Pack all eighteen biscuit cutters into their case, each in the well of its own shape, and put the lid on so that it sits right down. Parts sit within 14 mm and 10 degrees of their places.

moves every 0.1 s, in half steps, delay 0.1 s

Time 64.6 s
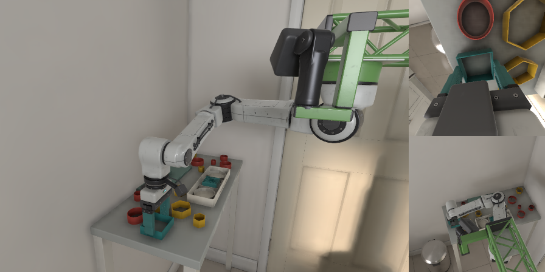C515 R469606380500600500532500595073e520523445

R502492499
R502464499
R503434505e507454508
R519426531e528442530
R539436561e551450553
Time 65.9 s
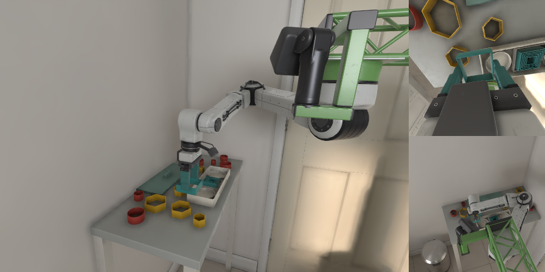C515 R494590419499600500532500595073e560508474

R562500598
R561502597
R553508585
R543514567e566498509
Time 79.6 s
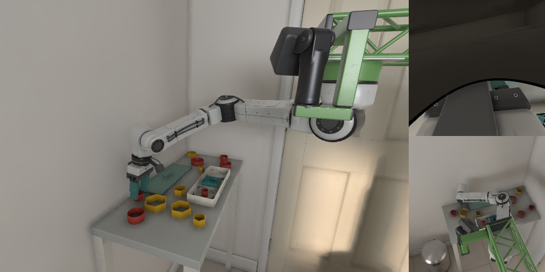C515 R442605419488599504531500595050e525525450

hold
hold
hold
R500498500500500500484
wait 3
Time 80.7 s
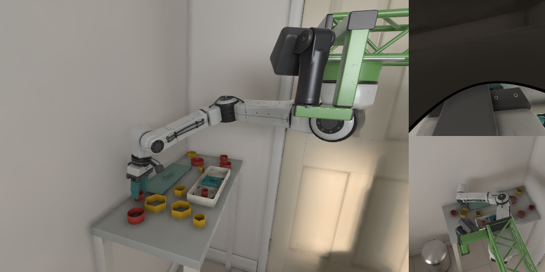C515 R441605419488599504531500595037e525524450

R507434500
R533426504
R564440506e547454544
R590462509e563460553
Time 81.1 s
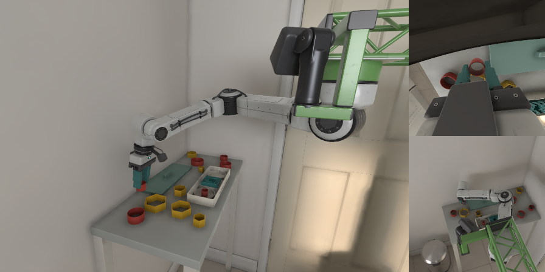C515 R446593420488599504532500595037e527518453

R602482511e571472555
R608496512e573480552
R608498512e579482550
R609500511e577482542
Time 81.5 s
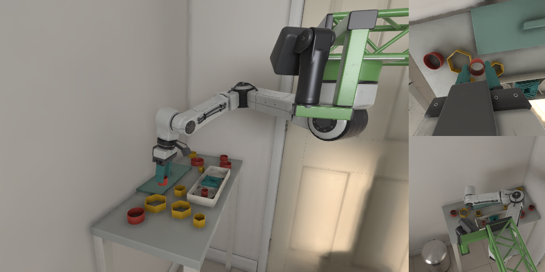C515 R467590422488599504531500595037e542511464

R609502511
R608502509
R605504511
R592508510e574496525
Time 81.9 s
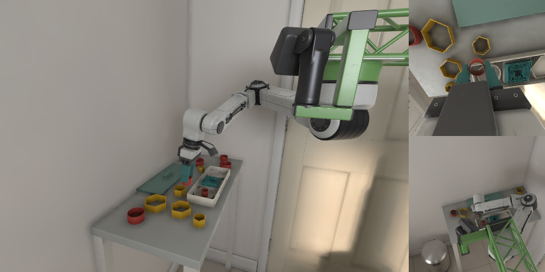C515 R489590424487599504531500595037e559508473

R578514509e559496516
R552518506
R530522503
R512518500
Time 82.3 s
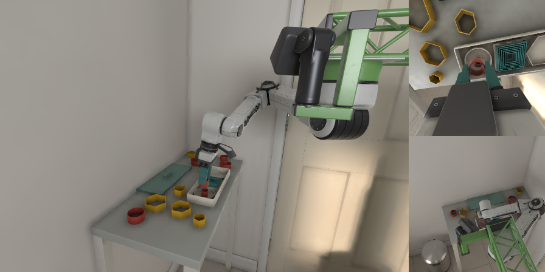C515 R504594426488599504531500595037e573509478

R504510500
hold
R500500500
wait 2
R500508500
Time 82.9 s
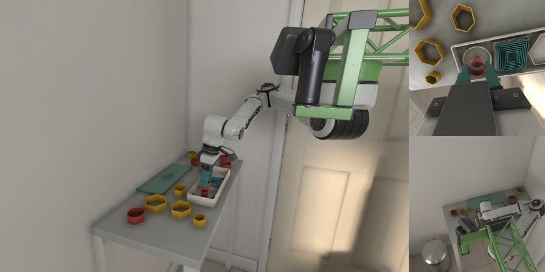C515 R504595426488599504531500595037e573510478

R500518500
R500534500
R500544500
R500538500
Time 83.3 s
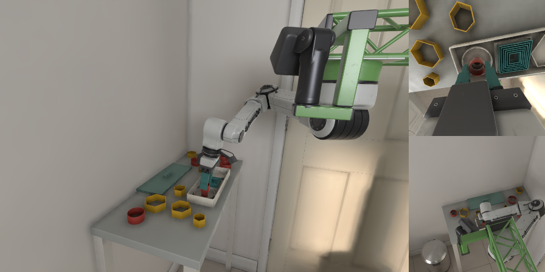C515 R504599426488599504531500595037e572513478

R500520500
hold
R500502500
hold
hold
R500502500500500500522
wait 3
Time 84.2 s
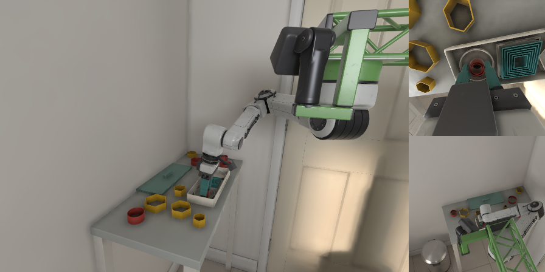C515 R504604426488599504532500595037e572518478

hold
hold
hold
hold
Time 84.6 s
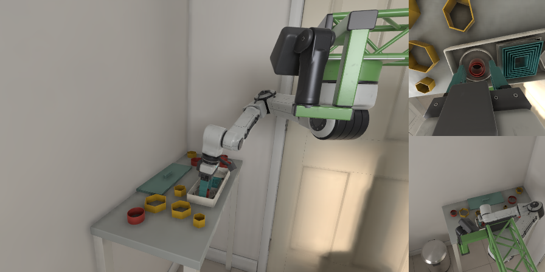C515 R504604426488599504532500595059e572518478

R500486500
R500464500e501466497
R506452522500504500500
R517456560500510500500
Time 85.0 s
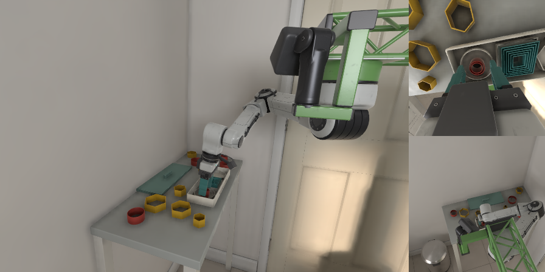C515 R504601426488599504532500595059e572515478

R526468594501518502500
R530484608501522502500e589476507
R532496611501522502500e584482503
R532498614503524501500e575490501
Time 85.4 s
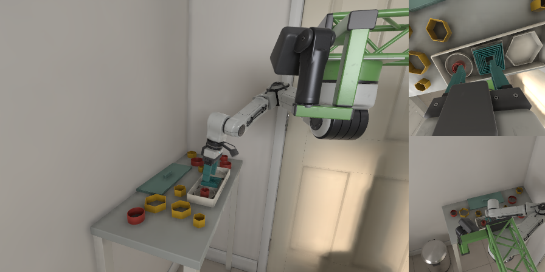C515 R510594446488599506544500590059e591507480

R532500614504524502500e569494498
R532500614502524503500e562494495
R532500614501524502500e552496494
R532498614503524501500e544498495
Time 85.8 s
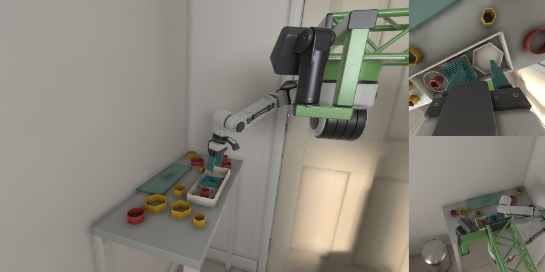C515 R516594466487599509557500582059e602506479

R531498612504522502500e536498494
R532498611502522503500
R532500614501524502500
R532500614503524501500e513508499
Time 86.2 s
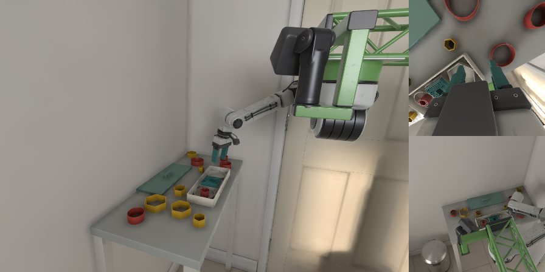C515 R523594493488598513571500570059e611507478

R531500612503524501500e509506499
R532500611504524502500e503508501
R530504603504524502500
R526508589504522502500
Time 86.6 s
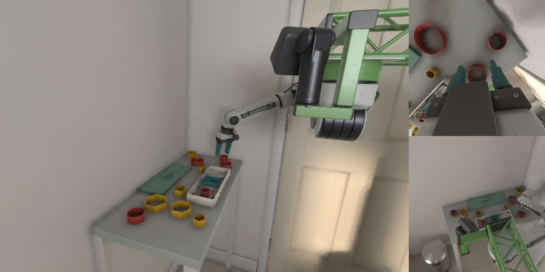C515 R529594514489598515581500558059e612508478

R518512564501520502500
R509518539501514502500
R505518520503508501500
R502514508502504499500
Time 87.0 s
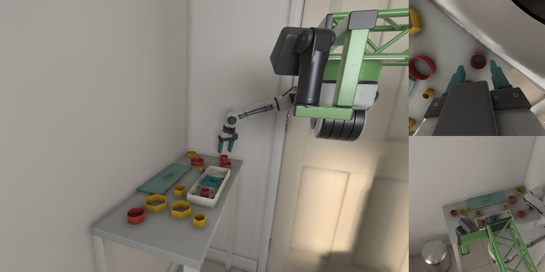C515 R533597528490598518588500547059e611513479

R500506500500502500500
hold
hold
hold
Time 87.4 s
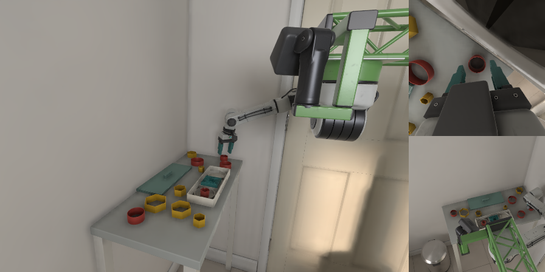C515 R533599529491598518589500545059e610514479

R500518500e494502501
R502534499e492514502
R502532499
R500518500
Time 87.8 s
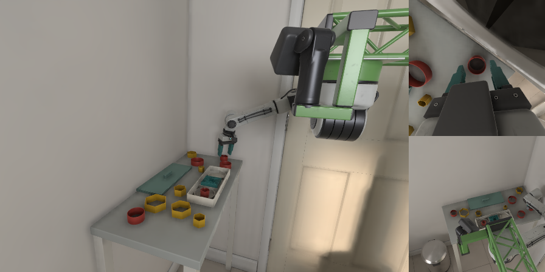C515 R533603529491598518589500545059e610515479

R500506500
hold
hold
hold
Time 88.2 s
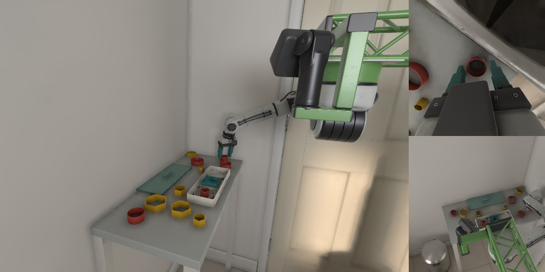C515 R533605529491598518589500545059e609517479

R500500500500500500484
hold
hold
hold
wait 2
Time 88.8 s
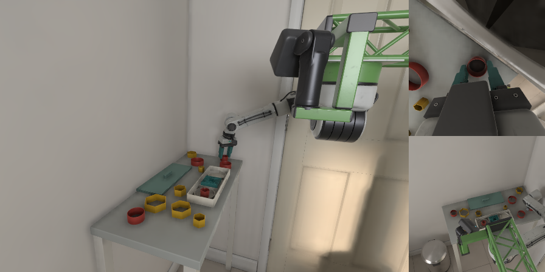C515 R533605529491598518589500545046e609517479

R500480500
R500446500
R496426481500502500500
R488428453500504500500e512448493
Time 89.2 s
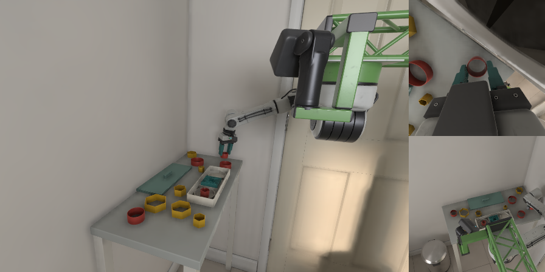C515 R533596528491598519590500544046e611512479

R479450426500504500500e509450492
R475474408500506500500e501464495
R471492398500508500500e498480497
R470496397500506500500e490486499
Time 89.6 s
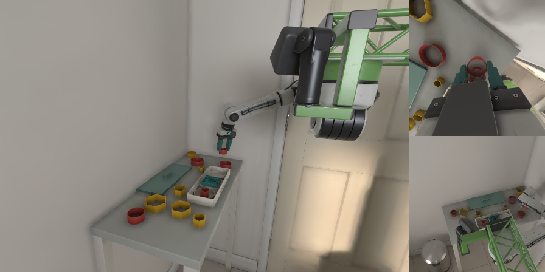C515 R529590513491598520591500541046e612505478

R471498398498506501500e482492501
R471500398497506499500e479496504
R471500398498508501500e474496504
R472500395500508500500e465496505
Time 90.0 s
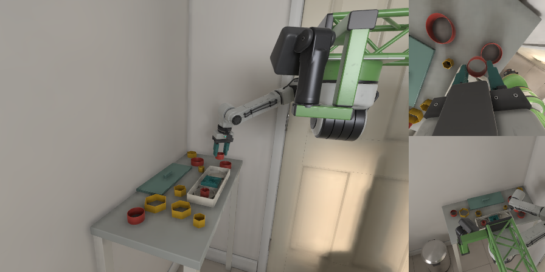C515 R523589492492598519593500537046e609503478

R472500395500506500500e456502505
R471500398500506500500e452502506
R471502398497508499500e445504505
R473500397497508499500e436502502
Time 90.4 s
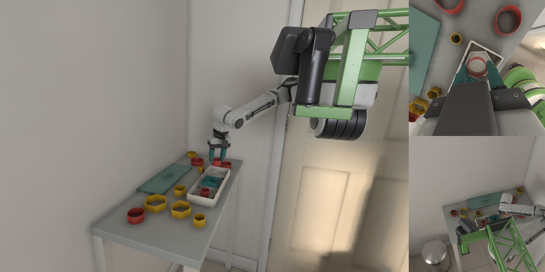C515 R516589467493598520595500531046e598503479

R473500397500506500500
R471500398500506500500
R471500398500508500500
R473502397500508500500e409510489
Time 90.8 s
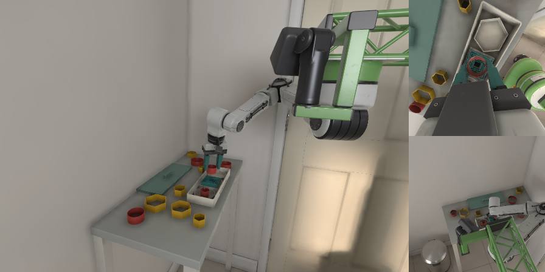C515 R510589446494598520597500526046e582505479

R474504403500506500500e412510486
R477510416497506499500e419512481
R481516437498506501500e437520484
R489520462500504500500
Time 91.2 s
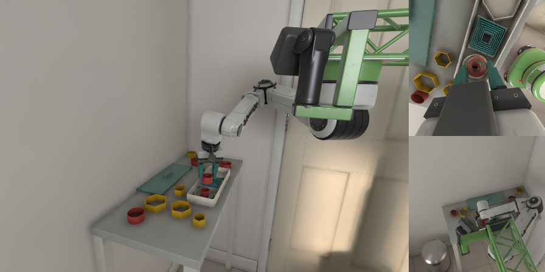C515 R505591428495598520598500521046e565508475

R496520481500502500500
R499514494
hold
hold
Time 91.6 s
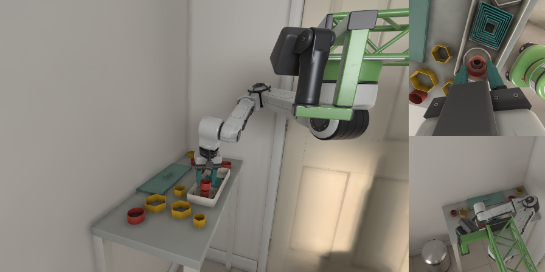C515 R504594426496598521598500520046e562511475

R500500500
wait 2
R500506500
R500516500
R500534500
